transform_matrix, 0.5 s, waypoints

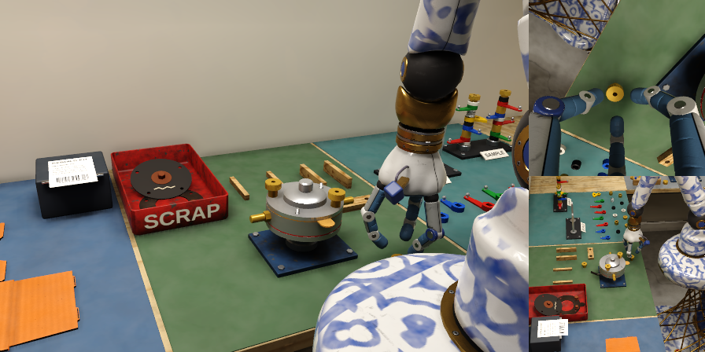R 310 -130 55, 0 0 -100, 100 -10 0, 37, tips 0 -26 146, 23 13 146, -22 13 147. Base. Camera -65 379 429, 75 -52 -42, -56 -83 3
matrix: 0.095 0.995 -0.002 0.310 0.995 -0.095 0.003 -0.130 0.003 -0.002 -1.000 0.055; gripper: 0.037; thumb: 0.000 -0.026 0.146; index: 0.023 0.013 0.146; middle: -0.022 0.013 0.147
base: 0.000 0.000 0.000

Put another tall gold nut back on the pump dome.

matrix: 0.100 0.995 -0.002 0.307 0.995 -0.100 0.003 -0.131 0.003 -0.002 -1.000 0.027; middle: -0.023 0.013 0.147
